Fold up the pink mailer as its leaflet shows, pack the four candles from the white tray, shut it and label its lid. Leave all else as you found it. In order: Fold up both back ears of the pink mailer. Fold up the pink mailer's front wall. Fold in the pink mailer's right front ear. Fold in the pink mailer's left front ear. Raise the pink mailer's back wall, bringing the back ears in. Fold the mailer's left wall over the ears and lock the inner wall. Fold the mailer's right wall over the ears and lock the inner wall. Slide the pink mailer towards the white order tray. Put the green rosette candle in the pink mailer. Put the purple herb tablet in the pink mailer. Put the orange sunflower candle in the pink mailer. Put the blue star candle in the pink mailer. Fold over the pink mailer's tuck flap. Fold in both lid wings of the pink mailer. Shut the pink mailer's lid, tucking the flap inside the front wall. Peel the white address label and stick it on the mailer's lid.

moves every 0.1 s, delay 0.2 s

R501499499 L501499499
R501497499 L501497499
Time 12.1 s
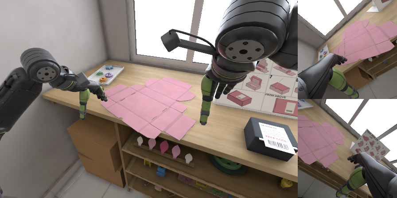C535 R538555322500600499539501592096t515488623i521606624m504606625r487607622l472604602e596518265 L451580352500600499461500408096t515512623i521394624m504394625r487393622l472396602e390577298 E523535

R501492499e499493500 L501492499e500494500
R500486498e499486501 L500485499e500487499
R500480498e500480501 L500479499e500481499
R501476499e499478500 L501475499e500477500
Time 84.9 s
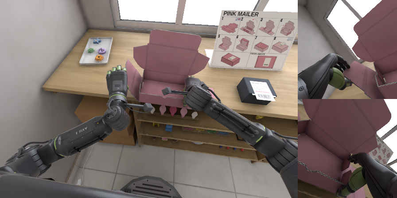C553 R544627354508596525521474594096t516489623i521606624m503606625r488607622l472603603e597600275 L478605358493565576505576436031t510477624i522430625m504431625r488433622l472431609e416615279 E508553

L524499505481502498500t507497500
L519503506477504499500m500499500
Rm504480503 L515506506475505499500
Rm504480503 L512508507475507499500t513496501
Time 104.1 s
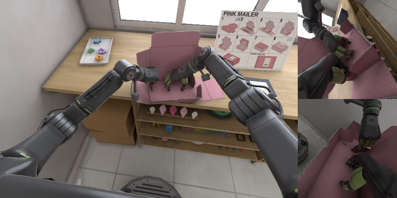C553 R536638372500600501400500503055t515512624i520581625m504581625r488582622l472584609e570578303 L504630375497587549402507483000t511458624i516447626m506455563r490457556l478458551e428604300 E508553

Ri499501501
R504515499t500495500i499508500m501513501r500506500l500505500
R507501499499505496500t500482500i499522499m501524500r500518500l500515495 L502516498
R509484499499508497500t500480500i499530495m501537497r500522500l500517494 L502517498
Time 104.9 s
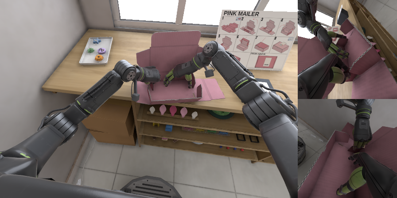C553 R539627370501600500401501516096t515490624i520610622m505619623r488605622l472603603e582578299 L504630374498587549402507483000t511458624i516446626m506455563r490457556l478458551e428604299 E508553

R509478496501516502500e528500486
R510488493502520502500e531504482
R510495492503522503500m500499500
R510498491503524503500
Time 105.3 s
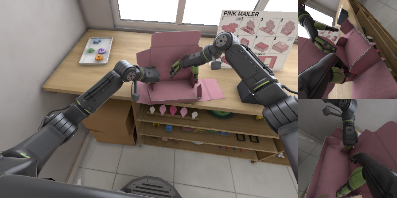C553 R543616368498600502408498539096t515488623i521606624m504607626r488607621l472604602e594578293 L504630374498587549402507483000t511458624i516446626m506455563r490457556l478458551e428604299 E508553

R510500491503525503500
R510500491503525503500
R510500491503524503500
R509500491503524503500
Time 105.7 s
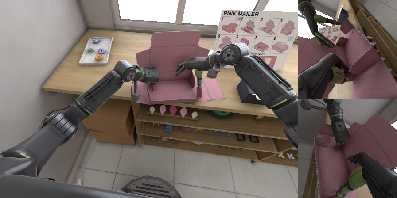C553 R547616364496600508429492570096t515488623i521606624m504606625r488607621l472604602e605583282 L504630374498587549402507483000t511458624i516446626m506455563r490457556l478458551e428604299 E508553

R509500491503525503500
R509500491503525503500
R510500492503524503500
R509501492503524503500
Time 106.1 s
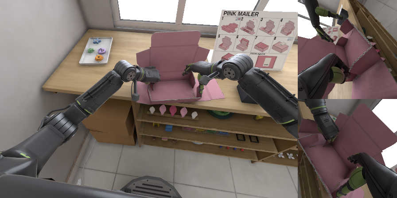C553 R551616360497599515459485590096t515488623i521606624m504606625r488607621l472604602e610586274 L504630374498587549402507483000t511458624i516446626m506455563r490457556l478458551e428604299 E508553

R508503493503523503500
R507505494502520502500
R505510498501513501500
R502514502501507501500
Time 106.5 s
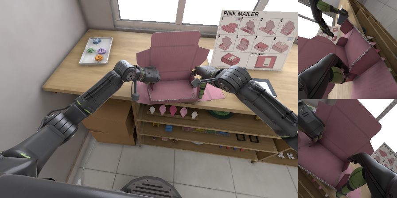C553 R555617357499598520492480598096t515488623i521606624m504606625r488607621l472604602e609592270 L504630374498587549402507483000t511458624i516446626m506455563r490457556l478458551e428604299 E508553

R501514507500504500500
R500510511
R499506513500500500500
R499504513
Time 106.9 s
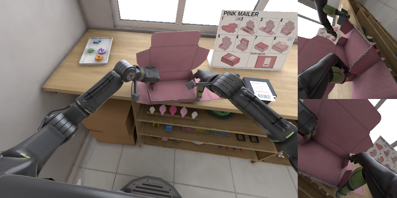C553 R556622360500598521500479598096t515487623i521606624m504606625r488607621l472604602e607595270 L504630374498587549402507483000t511458624i516446626m506455563r490457556l478458551e428604299 E508553

R500505511
R500507508
R500505504t500502501
hold
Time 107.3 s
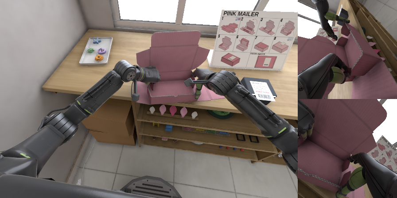C553 R555624364499598521500479598096t515487623i521606624m504606625r488607621l472604602e604595273 L504630374498587549402507483000t511458624i516446626m506455563r490457556l478458551e428604299 E508553

R500501501
hold
Rt500503501
R500504501
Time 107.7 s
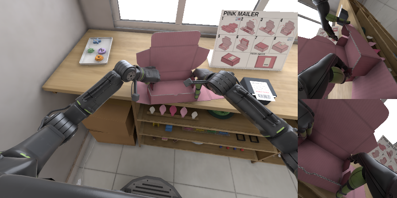C553 R555625364499598521500479598096t515487623i521606624m504606625r488607621l472604602e604596273 L504630374498587549402507483000t511458624i516446626m506455563r490457556l478458551e428604300 E508553

R500507501
R501508501
R501508501
R501509501
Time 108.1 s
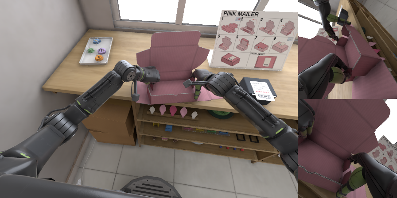C553 R555626364499598522500478598096t515488623i521606624m504607625r488607621l472604602e604596272 L504630374498587549402507482000t511458624i516446626m506455563r490457556l478458551e428604300 E508553

R501510501
Rt501502501
L501517498
R501509502
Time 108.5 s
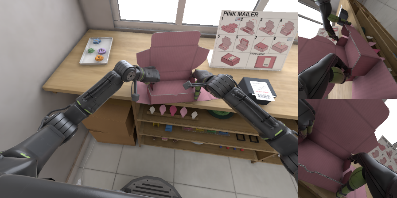C553 R555627365500597524500476597096t515488623i521606624m504607624r488607621l472604602e604597272 L504630375498587549402507483000t511458624i516446626m506455563r490457556l478458551e428605300 E508553

Rm500498502
hold
R501511502 L501514499t505480492i504521491
R501513502m500498501 L500507500499502501500t501497499i501504499
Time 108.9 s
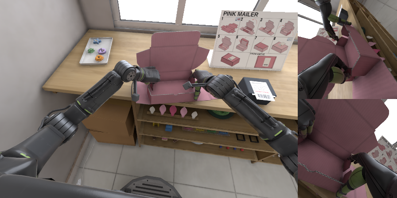C552 R555627365500597524499476597096t515488623i521606624m504607625r488607621l472604602e604597272 L504630375498587549402507483000t510458624i516446626m506455563r490457556l478458551e428605300 E508553

L500502501501502500500t500502500i500499500
R501513501t500501500m501497502 L499500502500502500500t500504500i499497500
R501513500 L498498503499501501500t501507500i499491500m500500502r500501501l500501501
R501513499 L497497503499500501500t503516500i498482499r500502504l500500503
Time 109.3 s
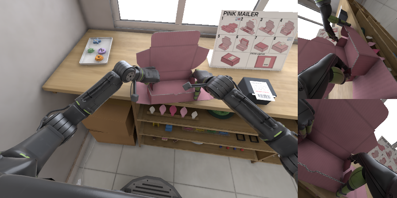C553 R555627365500597526499474597096t515489623i521606624m504608624r488607621l472604602e604598271 L504630374499587550401507485000t510461624i516444626m506455563r490457556l478458551e427604299 E508553

R501513499t500499500m500494503 L498497502499500501500t504513500i499489498m500501507r500501504l500501504
R501514499 L497497502498500501500t503507500i500496499m500503506r500501503l501503504
Rm500492503 L497491500t502501500m500501507r500501505l501502504
Rm500490503 L496475493498499500500i500502500m500500505r500501505
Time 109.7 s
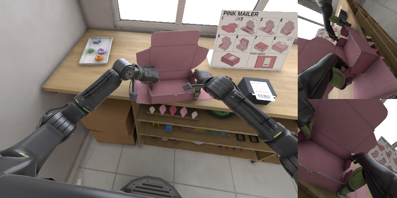C553 R555627365500596526499474596096t515488623i521606624m504611624r488607621l472604602e604598271 L503629375497588548401505485016t514474624i515431625m506457569r490459561l478460555e427603301 E508553

L496464488496496499500
R501514499m501488503 L495467488494492497500l500500502
Rm501487503 L495476491490487496500i500501500m500500501r500500501
R500515498m501486503 L495485494486483495500
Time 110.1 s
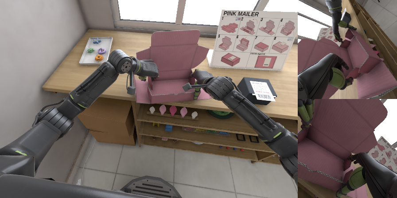C553 R555627365500596527499473596096t515488623i521606624m504611624r488607621l472604602e604598271 L501617370496590543403506478015t515474624i515432625m506457573r490460565l479461558e425600302 E508553

Rm500485503 L495490496485481494500
Rm501484503 L494493497484480494500
Rm501483503 L494493498484480494500
R501515498m501482503 L494493497484480494500
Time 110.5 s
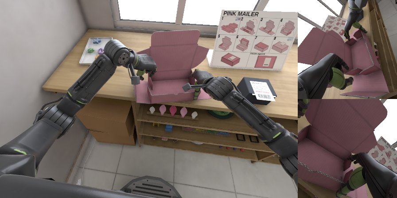C553 R555627365500596527500473596096t515488623i521606624m504611624r488607621l472604602e604598270 L498612367495598521413506451014t515474624i515432625m506457574r490460566l478461559e427599304 E508553

Rm501481503 L495494497486483494500
L497497499492491497500
Rm501480504
Rt500501500
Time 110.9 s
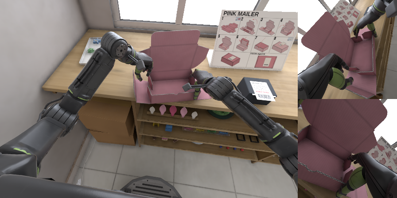C553 R555627365500596527499473596096t515488623i521606624m504610624r488607621l472604602e604598270 L496610365500600501427501431014t515474624i515432625m506457574r490460566l478461559e430599305 E508553

Rm501479504
Rt500501500m501478504
Rt500501500
Rt500502500m500477503
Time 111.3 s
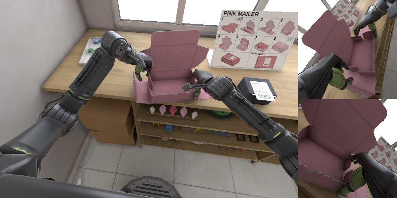C553 R555627365500596528500472596096t515489623i521606624m504609625r488607621l472604602e604598270 L496610365500600501427501431014t515474624i515432625m506457574r490460566l478461559e430599305 E508553

L500499500
Rt500502501m500476503
hold
Rt500502501m501476503
Rt500503500m501475503
Lt500503501i500496501m500500503
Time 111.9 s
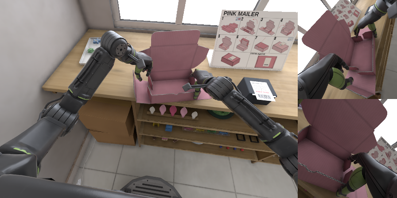C553 R555627366500596528499472596096t515490623i521606624m504609625r488607621l472604602e604598270 L496609365500600501427501431014t515474624i515432625m506457574r490460566l478461559e430599305 E508553

Rm501474503 Lt500513502i500485502m499498516r500502507l500500502
Lt500526501i501474501m498479540r499495533l502503519
Rm501473502 Lt501529499i504473499m496455546r497467553l498483543
Lt501526497i504478497m498446532r499440545l493447543
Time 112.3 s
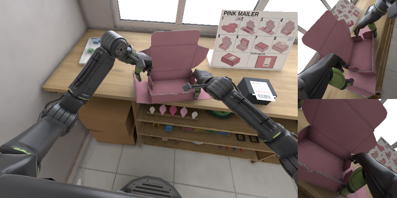C553 R555627366500596528499472596096t515491623i521606624m504609625r488607621l472604602e604598270 L496609365500600501427501431036t515487626i515417627m505454594r489463578l479463565e430599305 E508553

Li505487497m500461511r499445521l490437522
Rm501472502 Lt500507498m501477500l495459501
Lr499486498l500484495
Rm501472502 Lr499491499l501492496
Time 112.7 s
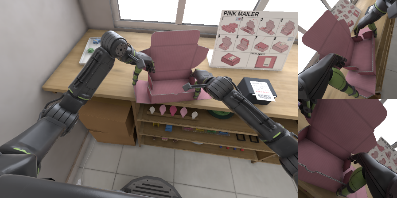C553 R555627366500596528499472596096t515491623i521606624m504608625r488607621l472604602e604598270 L496609365500600501427501431096t515512623i521397625m504399626r488402623l471404606e430599305 E508553

Rm501471502 L499498496501494499500t500485501i500509500m500513500r499509499l501518504
L494494489502481498500t500483501i500510500m500513500r500511500l501508504
L490493482504473498500t500485501i500510500m500513501r500511499l501506503
Rm500471502 L488495478506471498500t500487500i500509499m500512500r500511500l500509500
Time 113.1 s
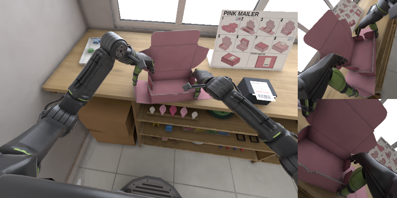C553 R555627366500596528499472596096t516490623i521606624m504608625r488607621l472604602e604598270 L495608362501600502437503422080t515500624i521406626m504405625r487405622l472411609e429601303 E508553

Rm500470502 L486499475508471498500t499486500i500511500m500512500r500512500l500514501
L485504473511472498500t500487500i500511500m500512500r500512500l500512500
L484508472514474498500t500489500i500512500m500512500r500512500
L483511471516475499500t500492500i500512500m500512500r500512500l500505500
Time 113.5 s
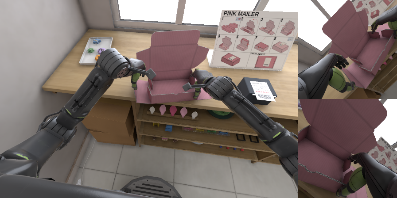C553 R555627366500596528499472596096t515490623i521606624m504608625r488607621l472604602e604598270 L488608353502599516476516404051t515484624i521418626m504419625r487418622l472422609e426609294 E508553

L485513473516478499500t500499500i500502500m500501500r500506500l500502500
L489514479516482500500t501488498i500506499m500503499r500504500l500504500
L493516485514486501500t500499500i500502500m500501500l500502500
L498516491512491502500t501490498i500508499m500506499
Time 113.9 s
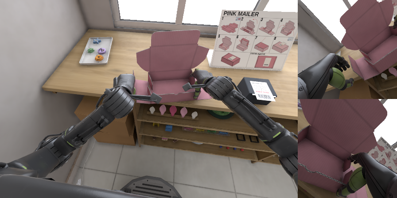C553 R555627366500596528499472596096t515490623i521606624m504608625r488607621l472604602e604598271 L482612342496592539509540409035t515476624i521427625m504427625r487429622l472426609e424617280 E508553

L501517495511495503500t499500500i500501500m500500501
L503517498511496503500t500491498i500505499m500502499
L503517499511497503500t499506501i500498500m500500501
Rm501469502 L504517499510497503500
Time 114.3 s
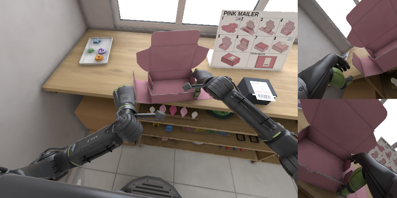C553 R555627366500596528499472596096t515490623i521606624m504608625r488607621l472604602e604598271 L481619340488583554517556419023t515470623i521432625m504430625r487430622l472428609e423621272 E508553

L503517499510497502500
L503517499510497502500i500499501
L503517499510497503500m500500499
L504517500510497503500
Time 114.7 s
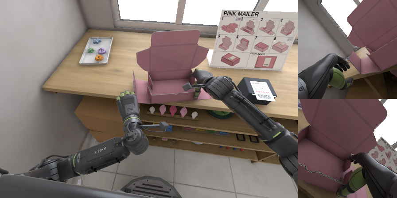C553 R555627366500596528499472596096t515490623i521606624m504608625r488607621l472604602e604598271 L482627340483573566518568429030t515476624i521430625m504431626r487430622l472428609e423623267 E508553

Rm501469502 L503513500509497502500
L502506500
L500502500
hold
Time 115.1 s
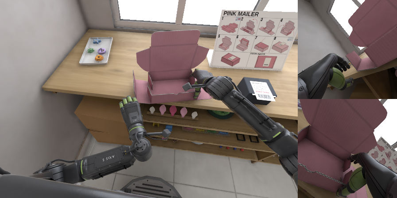C553 R555627366500596528499472596096t515490623i521606624m504608625r488607621l472604602e604598271 L483632340478564574519577439030t515476624i521430626m504431625r487430622l472428609e425624265 E508553

hold
Rm501469501
hold
hold
hold
Rm501468501
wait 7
Rm500468500
hold
hold
hold
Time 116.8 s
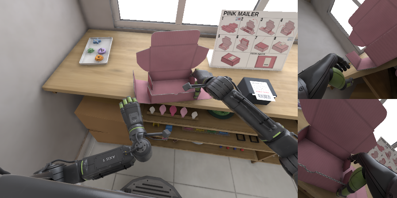C553 R555627366500596527499473596096t515490623i521606624m504601625r488607621l472604602e604598271 L483632340478564573519577439030t515476624i521430626m504431625r487430622l472428609e425624265 E508553

R500504501t500499500m500508501
R499501499t500499500m500521502
R499502498t500498500m500522501
Rt500497500m500518499
